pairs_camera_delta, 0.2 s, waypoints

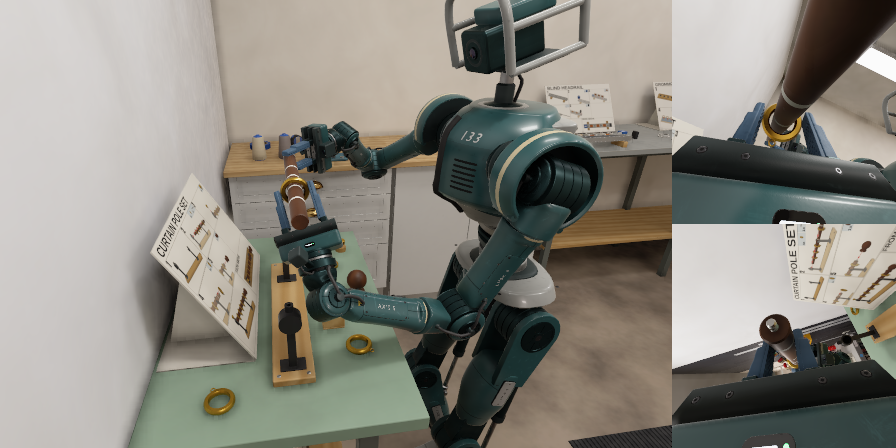R -106 -145 946, -61 41 -67, 12 89 44, 27. L -76 -57 768, -30 -93 23, 95 -30 0, 53. Base. Camera 605, -1 -90 -43

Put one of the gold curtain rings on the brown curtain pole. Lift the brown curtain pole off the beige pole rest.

R: position x=+2 y=+5 z=-13 rotation rx=-0.6 ry=-0.2 rz=-0.1 grip=-27 | L: position x=-2 y=-8 z=+16 grip=-10 | base forward=+0 left=+0 turn_left=+0.0
